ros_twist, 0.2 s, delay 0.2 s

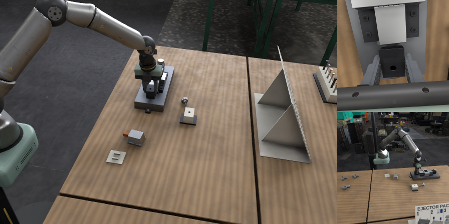R 433 -479 925, 9 -9 -99, 1 -100 9, 36. Base. Camera -638 -711 1713, 76 10 -64, 18 -98 5

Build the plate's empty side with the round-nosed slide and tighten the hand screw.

twist: {linear: {x: 0.015, y: -0.010, z: -0.015}, angular: {x: 0.23, y: 0.25, z: 0.00}}
gripper: {position: 0.025}
cmd_vel: {linear: {x: 0.000, y: 0.000}, angular: {z: 0.00}}
